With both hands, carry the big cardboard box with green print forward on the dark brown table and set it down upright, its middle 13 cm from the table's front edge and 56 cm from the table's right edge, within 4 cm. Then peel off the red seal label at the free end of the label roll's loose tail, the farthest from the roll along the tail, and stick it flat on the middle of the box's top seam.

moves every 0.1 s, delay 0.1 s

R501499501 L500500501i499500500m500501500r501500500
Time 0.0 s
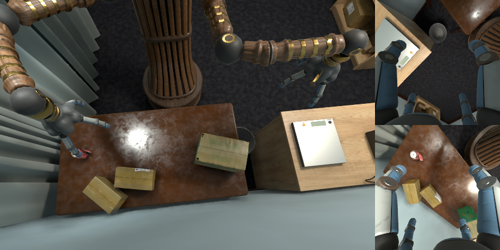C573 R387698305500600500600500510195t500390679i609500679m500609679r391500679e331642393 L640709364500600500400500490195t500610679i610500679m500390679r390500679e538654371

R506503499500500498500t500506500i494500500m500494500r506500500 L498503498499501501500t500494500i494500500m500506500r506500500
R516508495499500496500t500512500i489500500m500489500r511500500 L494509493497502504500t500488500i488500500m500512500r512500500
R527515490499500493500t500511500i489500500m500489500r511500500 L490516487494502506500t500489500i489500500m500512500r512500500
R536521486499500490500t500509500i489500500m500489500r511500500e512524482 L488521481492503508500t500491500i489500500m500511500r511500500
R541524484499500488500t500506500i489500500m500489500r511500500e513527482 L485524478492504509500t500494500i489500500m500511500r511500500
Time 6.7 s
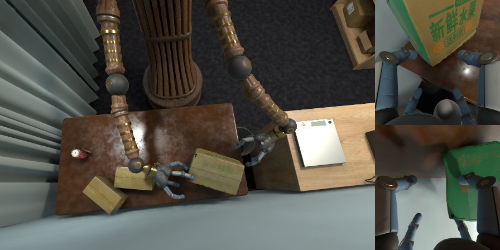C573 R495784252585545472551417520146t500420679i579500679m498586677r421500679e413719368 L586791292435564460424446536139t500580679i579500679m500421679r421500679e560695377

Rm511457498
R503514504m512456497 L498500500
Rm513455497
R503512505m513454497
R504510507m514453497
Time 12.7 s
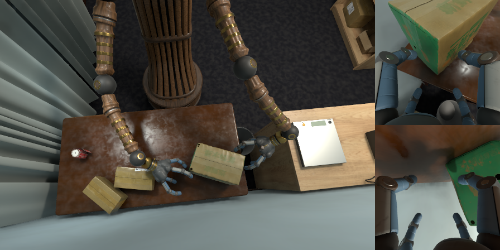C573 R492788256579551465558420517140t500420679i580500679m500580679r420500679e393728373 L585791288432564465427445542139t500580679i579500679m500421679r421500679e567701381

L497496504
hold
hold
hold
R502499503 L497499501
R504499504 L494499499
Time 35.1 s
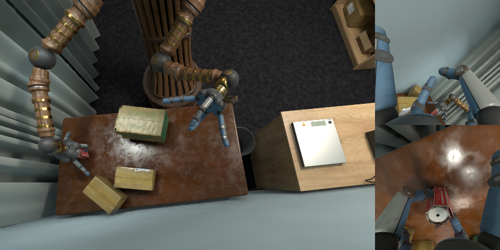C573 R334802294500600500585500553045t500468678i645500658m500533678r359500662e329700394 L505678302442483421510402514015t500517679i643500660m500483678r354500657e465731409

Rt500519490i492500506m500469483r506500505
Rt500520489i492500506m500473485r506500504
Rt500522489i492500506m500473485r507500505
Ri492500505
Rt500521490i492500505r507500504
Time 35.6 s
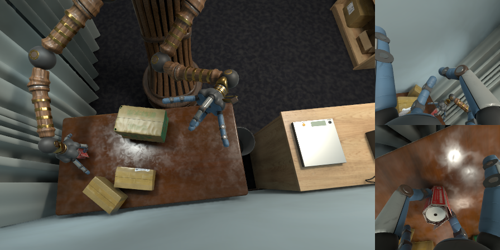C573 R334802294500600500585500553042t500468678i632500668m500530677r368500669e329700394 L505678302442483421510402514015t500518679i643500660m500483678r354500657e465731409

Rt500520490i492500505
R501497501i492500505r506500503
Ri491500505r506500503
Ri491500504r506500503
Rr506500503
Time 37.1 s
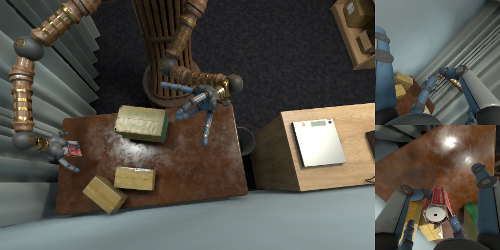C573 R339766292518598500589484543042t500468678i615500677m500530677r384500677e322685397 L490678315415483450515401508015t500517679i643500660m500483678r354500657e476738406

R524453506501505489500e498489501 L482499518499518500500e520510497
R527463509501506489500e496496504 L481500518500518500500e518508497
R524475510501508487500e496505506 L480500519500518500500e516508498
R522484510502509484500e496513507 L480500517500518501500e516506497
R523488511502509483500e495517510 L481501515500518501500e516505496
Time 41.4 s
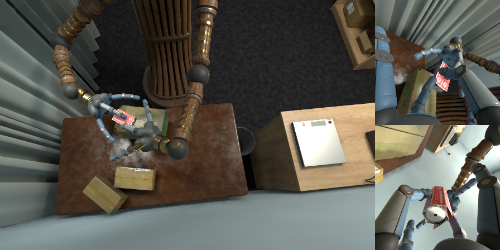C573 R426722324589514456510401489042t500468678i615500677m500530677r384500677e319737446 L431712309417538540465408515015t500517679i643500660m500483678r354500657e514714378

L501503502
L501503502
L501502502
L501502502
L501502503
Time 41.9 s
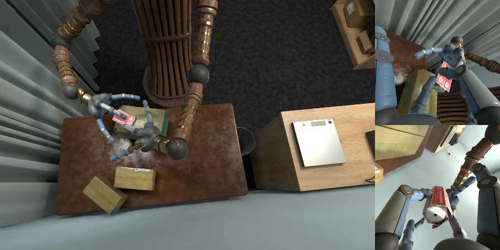C573 R426722324589514456510401489042t500468678i615500677m500530677r384500677e319737446 L431714309417538540465408515015t500517679i643500660m500483678r354500657e514715378

L501502504
L502502505
Rt500521489m501473486 L502501505499500500500
L502501506496500502500
L502500507493499504500
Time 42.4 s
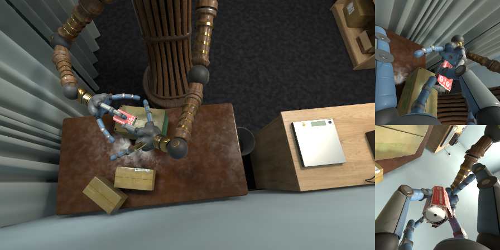C573 R426722324589514456510401489042t500468678i615500677m501530677r384500677e319737446 L431715310417539540465408516015t500517679i643500660m500483678r354500657e515719380

L503499507489498505500
L503498507485498507500
L502497508484498508500
L502497507484498508500m500499501
L502497507484498508500
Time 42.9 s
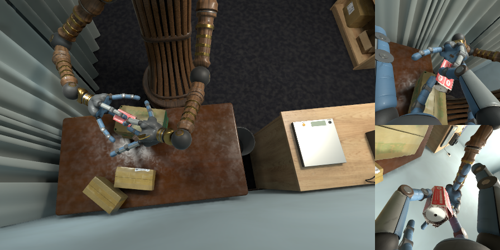C573 R426722324589514456510401489042t500468678i615500677m501530677r384500677e319738446 L432715313411537527475411538015t500517679i643500660m500483678r354500657e518733387

Rm498473486 L502497507484498508500
L502498506485498508500m499500500
L502499505488499506500
L502499503493499504500m499501499
hold
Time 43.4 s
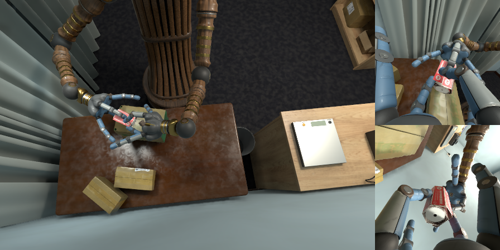C573 R426722324589514456510401489042t500468678i615500677m500530677r384500677e319738446 L432714315406531515484421560017t500518679i643500660m500481680r354500657e520742394

Lm499502499
hold
hold
Lm499502499
hold
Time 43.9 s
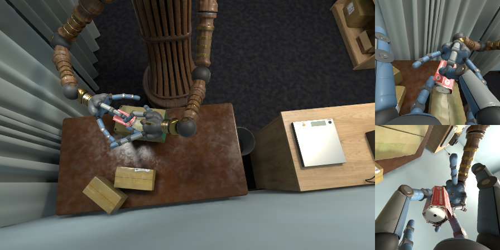C573 R426722324589514456510401489042t500468678i615500677m500530677r384500677e319738446 L432714315406530514484422560016t500518679i643500660m500481679r354500657e520742394

Lt500497500i503500497m499505499
Lt500496500m500506500
L501499502t500495500
Lt500495500i503500497m500506499
Lt500495500m499507499
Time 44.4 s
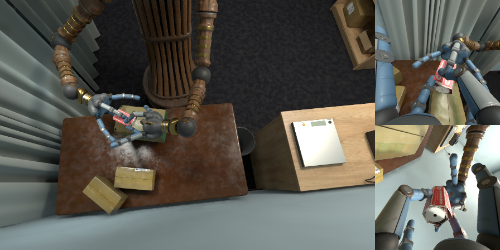C573 R425722324589514456510401489042t500468678i615500677m500530677r384500677e319738446 L432714315406530514484422560008t500513679i643500660m501485680r354500657e520742394

Lt500495500m499507499
Lt500495500m499507499
Lt500498499i503500497m499506497r501500501
Lt500495497i501500499m498510494r506500505
Lt500493495i497500503m498514491r507500506
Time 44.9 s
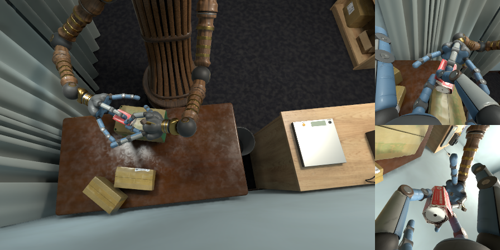C573 R425722324589514456510401489042t500468678i615500677m501530677r384500677e319738446 L432714315406530514484422560000t500508679i642500661m501490680r354500657e520742394

Lt500495496i493500505m499509494r508500506
L501500501t500497498m499506496r508500506
L501501500i496500503r508500506
L502501499i494500504r508500505
Lr508500505
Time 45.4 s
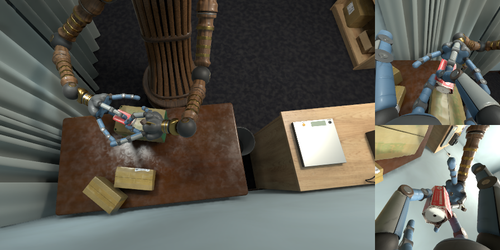C573 R426722324589514456510401489042t500468678i615500677m500530677r384500677e319738446 L432715314406530515484422560000t500508678i634500667m501490679r366500667e520742394

L502500500i497500502m499506497r507500504
Li497500501
hold
Li497500501
hold
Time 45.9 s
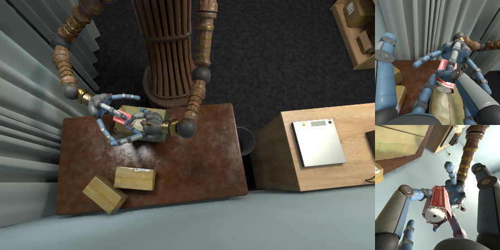C573 R426722324589514456510401489042t500468678i615500677m499530678r384500677e319737446 L433715314406530515484421560000t500508678i627500671m501490679r374500672e520742394

hold
L502497502
L502495503
L501494503
L501494503
L501493504
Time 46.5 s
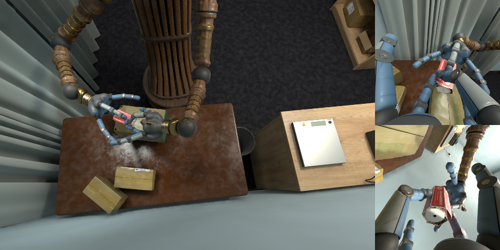C573 R426722324589514456510401489042t500469678i615500677m500530678r384500677e319738446 L433714314406530514484422560000t500508678i627500671m501490679r374500672e520742394

L501492504
L500492504i499500501m500506497
L500492503
L500491502
L500491501
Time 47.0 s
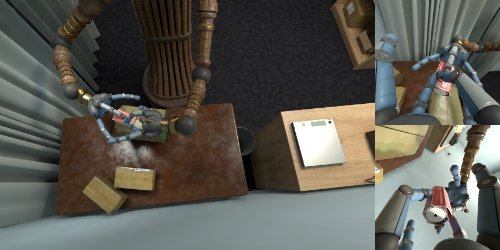C573 R425722324589514456510401489042t500469678i615500677m499530678r384500677e319738446 L432710315406530514484422560000t500507678i626500672m501491679r374500672e519741393

L500490500
Rt500520490m501472485 L501489498
L503487495
L506486493
L509486491
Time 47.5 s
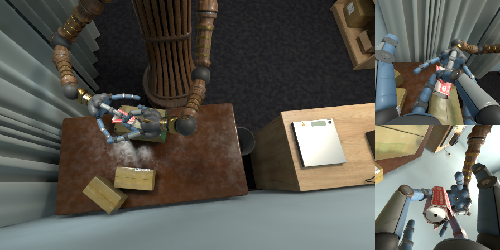C573 R425722324589514456510401489042t500468678i615500677m500530678r384500677e319738446 L433704313406530515484422560000t500507678i626500672m501491679r374500672e519736390

L509488491500500500500
L506493495
L502497500
hold
hold
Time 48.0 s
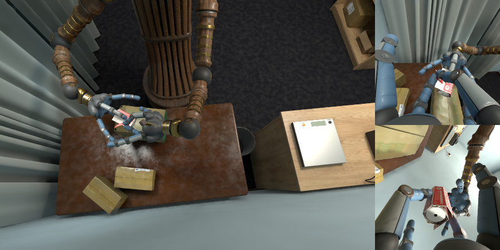C573 R426722324589514456510401489042t500468678i615500677m500530678r384500677e319738446 L435701310406530515484421560000t500507678i626500672m501491679r374500672e520733387

hold
hold
hold
L501500501
hold
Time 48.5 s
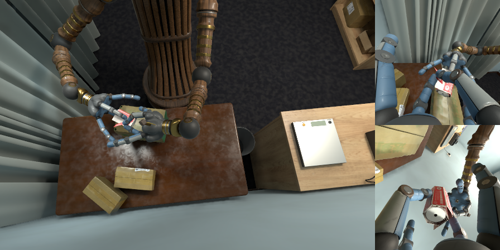C573 R426722324589514456510401489042t500468678i615500677m500530678r384500677e319738446 L435701310406530515484421560000t500507678i626500672m501491679r374500672e520733387

hold
R492502498500498504500 L503500503501500500500
R481505493499496508500 L504502504502499499500
R471508488499493512500e490477482 L505504505503499499500e506502502
R465511486499491515500e487468476 L506505507503499499500
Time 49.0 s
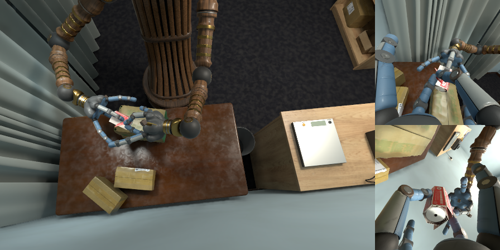C573 R418725321589523461521403490042t500468678i615500677m500530678r385500677e316732443 L436702311406531515483420557000t500507678i626500672m501491679r374500672e521734388

R462511484499491517500e488465474 L507506507503499499500
R462511484498491517500e491466473 L507507507504499498500
R463511485498490517500e493465472 L507506507504498498500
R463511485499490517500e495465471 L507505507504498499500
R463512485499491517500e498466471 L506505507504499499500
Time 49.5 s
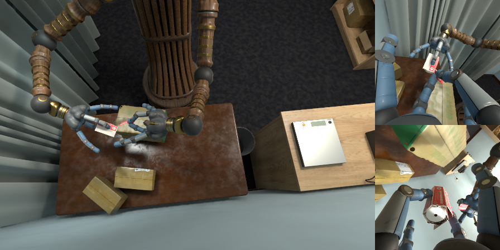C573 R396733313584549477550414500042t500468678i615500677m500530678r384500677e311714430 L439706314406532514479417551000t500507678i626500672m501491679r374500672e523738391

R463512484499491517500e500466472 L506506507504499499500
R463512484499491517500e503468471 L506506507503499499500
R463512485498491517500e505470471 L507506507503499499500
R463512485498491517500e507471472 L506506506504499498500
R463512485499491518500e510472471 L505506507504499498500
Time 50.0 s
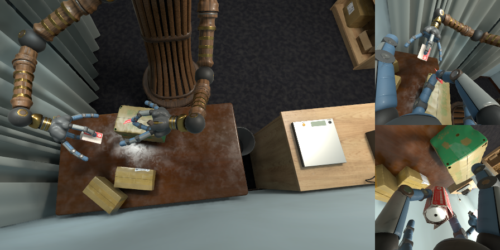C573 R375741305569572489572432513042t500468678i615500677m500530678r384500677e312698416 L442710316407534514475414544000t500507678i626500672m501491679r374500672e525742394

R463512485499491518500e512474471 L505506507504498499500t499497498m500504498
R464512485498491518500e513477473 L505508507504498499500
R466512486498491518500e514479474 L503508507504499498500
R470512488498491518500e514480476 L502508507503499498500
R475511490498491517500e514484478 L501508507503499499500
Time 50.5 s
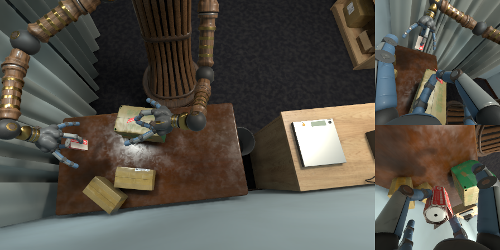C573 R354748297545589498586458528042t500469678i615500677m500530678r384500677e317685404 L444714319408536513471412537000t500507678i626500672m501491679r374500672e526746397

R479512492498491517500e513488482 L501509508504499499500
R477522493498493515500e512495484 L500509508504498499500
R475534493499494513500e514505485 L499509507504498499500
R478544497499494511500e513514486 L498509507504499498500
R485550500499494511500e511518492 L498511507503499498500
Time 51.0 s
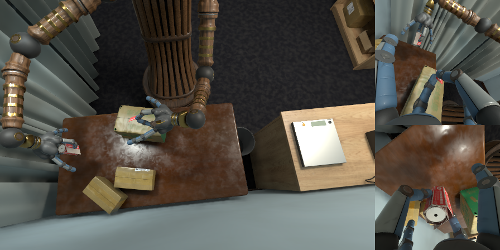C573 R341764293522598501589480542042t500469678i615500677m500530678r384500677e322685397 L443720323408537513468410530000t500507678i626500672m501491679r374500672e525749400

R489552502498494512500e510520492 L498510507503498499500
R492551503498494513500e510518494 L497509507503499499500
R495546504498494512500e510518493 L497509507503499499500
R496539503498495510500e510517494 L497510506503499499500
R498531503499497506500e510516494 L496509506503499499500
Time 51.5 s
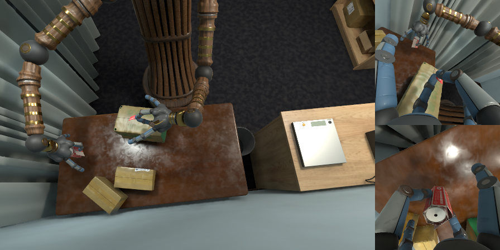C573 R335790293502600501586498552042t500469678i615500677m500530678r384500677e326693395 L441726326409539513465409523000t500507678i626500672m501491679r374500672e525753404

R499524502e510513495 L496509506503499499500
R500519502 L496510506503498499500
R500515502 L496509506503498499500
R501510501 L495509507503499499500
R501507501 L495509506502499499500
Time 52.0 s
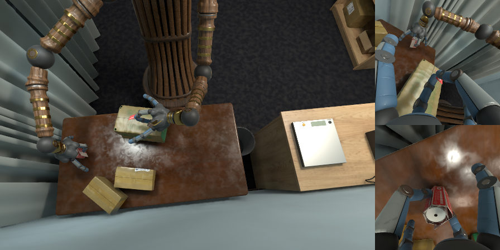C573 R334801294500600501585500552042t500469678i615500677m500530678r384500677e329699394 L438732328409540513462409517000t500507678i626500672m501491679r374500672e524756407

L495510506502499499500
R501500502t500515493m501478489 L496510506503499499500
Rt500505498m500492497 L496509506503499499500
Rt500499500m500501500 L496509506503499499500
Rt500499500 L495509507503499499500
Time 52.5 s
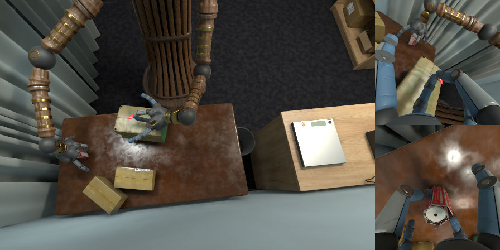C573 R334802294500600500585500552044t500467678i615500677m500531678r384500677e329700394 L435737331410541513460409511000t500507678i626500672m501491679r374500672e523759410

Rt500499500m500501500 L496509506503498499500
R501498501t500498499m500502499 L497508505502498499500
Rt500494500i506500497m500507500r494500497 L497506505502499499500
Rt500488500i517500491m500514500r484500491 L498504504
Rt500484501i520500488m500517501r483500491 L499503503
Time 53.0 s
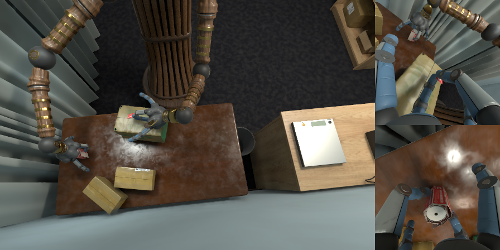C573 R334802294500600500585500552059t500460678i622500674m500539678r379500674e329700394 L433742333410542513458409507000t500507678i626500672m501491679r374500672e522761413

Rt500482501i519500488m500519501r484500490
Rt500486500i515500489m500515500r486500490
Rt500492500i510500492r488500490 L501499501
Ri506500495r491500493
hold
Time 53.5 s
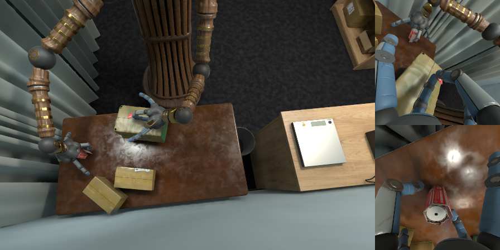C573 R334802294500600500585500552099t500441679i644500659m500559679r357500659e329700394 L433742333410542513458409507000t500507678i626500672m501491679r374500672e522761413

hold
R501498501
hold
Rr499500500
R501498501
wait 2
R501488501 L503505499501499500500
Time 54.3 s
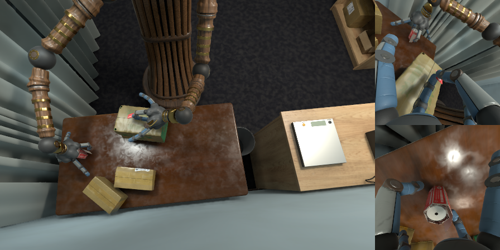C573 R334802294500600500585500552099t500441679i646500658m500559679r355500658e329700394 L433742333410542513458409507000t500507678i626500672m501491679r374500672e522761413

R501477501 L505511497501498500500
R500467501e496484499 L505513498
R501461502e495480499 L505513500
R501457501e496480499 L506512501499500499500
R501458501e497481499 L506511501499500497500
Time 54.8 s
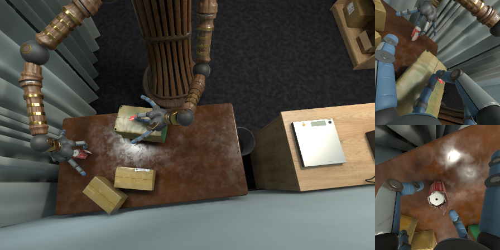C573 R334785294499600500585500552099t500441679i646500658m500559678r355500658e324690396 L435749332410542512458409505000t500507678i626500672m501491679r374500672e523763416

R501463501e499483498 L506509500499500495500
R501469501e501486496 L506507500499500492500
R501476501e502490496 L505505501499500489500
R501483501e502493498 L503505501498500486500
R501490501 L501503501496500484500
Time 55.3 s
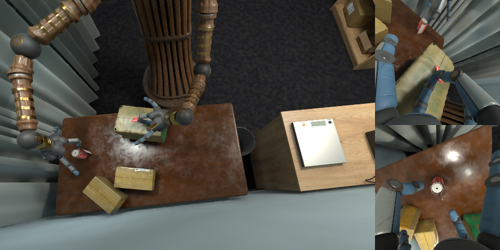C573 R334770294500600500585500552099t500441679i646500658m500559678r355500658e322682397 L437754331419557511443418507000t500507678i626500672m501491679r374500672e523761413

L500502502494501483500t499496498i499500500m501505497r501500501
L500501502493502482500t499495497i497500502m501507496r504500502
L499501502492502482500t499497498m501504497r503500502
L498500503492501482500t499496498i499500501m501505498r501500501
L497500503492501483500t499496498i499500501m501506497r501500501
